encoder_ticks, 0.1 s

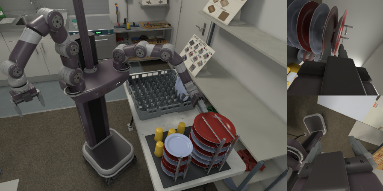R joints 76 -8 13 122 0 52 -75, 128 -446 440, 0 -1 -100, 0 -100 1, 94. L joints 26 70 4 73 -67 -61 121, 689 293 294, 85 -48 -22, 19 -11 98, 26. Torso joints 804. Base. Camera 955 -538 1083, -52 56 -65, 72 70 3
2907,1961,2193,3438,2047,2644,1189,94,2342,2839,2098,2882,1290,1354,3420,26,804,0,0,2048

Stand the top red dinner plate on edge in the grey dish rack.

2908,1961,2193,3438,2047,2644,1188,94,2333,2849,2095,2870,1297,1362,3424,26,804,0,0,2048
